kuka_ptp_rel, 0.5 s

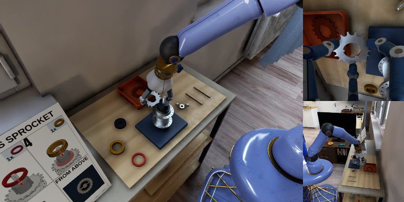R joints 25 30 38 109 -40 39 -95, 558 23 73, 26 -7 -96, -64 73 -22, 58, tips 0 -37 146, 31 17 146, -34 18 146. Torso joints 405. Camera 311 477 635, 32 -58 -75, -86 -51 2

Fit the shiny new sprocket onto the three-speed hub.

PTP_REL {A1 14.52, A2 -9.76, A3 14.69, A4 -1.14, A5 12.20, A6 5.57, A7 -19.66}
GRIP(42.8)
